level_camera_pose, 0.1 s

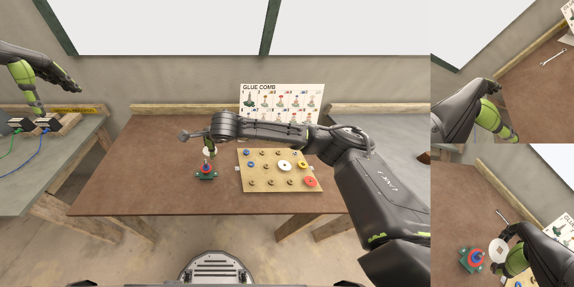R -19 421 375, 0 100 1, -24 -1 97, 54, tips 15 12 125, 24 80 126, 6 80 125, -10 41 61, -22 40 55. L -389 181 330, 0 100 0, 0 0 -100, 96, tips 15 12 123, 21 -106 124, 4 -106 125, -13 -107 122, -28 -104 102. Base. Head 0 46. Camera 561, 0 72 69, 100 0 0
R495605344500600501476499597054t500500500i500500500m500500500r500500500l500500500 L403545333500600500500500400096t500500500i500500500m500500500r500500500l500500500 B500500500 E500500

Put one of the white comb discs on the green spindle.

R494607344499600501475499597039t500505500i500498500m500498500l501501500 L403545332500600500500500400096
